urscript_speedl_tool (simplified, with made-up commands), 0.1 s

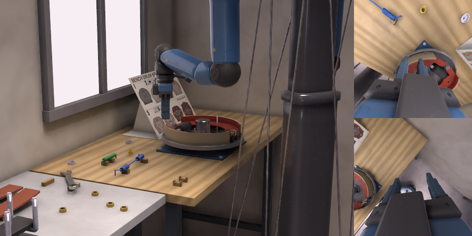R 522 320 2415, -18 91 39, 91 0 42, 69. L -42 479 2082, 1 100 1, -7 -1 100, 26. Base. Camera 1412, 0 23 97, 100 0 0

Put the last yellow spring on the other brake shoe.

right: speedl(in_tool([0.000, 0.000, 0.000, 0.00, 0.00, 0.00]), a=5)
right: rq_move(67)
left: speedl(in_tool([0.212, 0.039, 0.010, -0.03, -0.03, -0.64]), a=5)
left: rq_move(185)
set_base([0.000, 0.000, 0.00])
